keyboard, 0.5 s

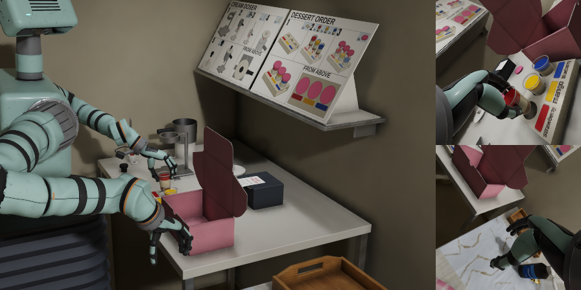R -104 629 1069, 0 100 0, 78 0 63, 64, tips 12 1 105, 18 77 105, 3 77 105. L -167 684 1653, 27 96 -3, -95 28 11, 35, tips 12 -14 104, 18 -61 106, 3 -61 105. Base. Camera 765, 0 33 94, 100 -1 0

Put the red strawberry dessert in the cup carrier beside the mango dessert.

R> x1 L> f27 s1 x15
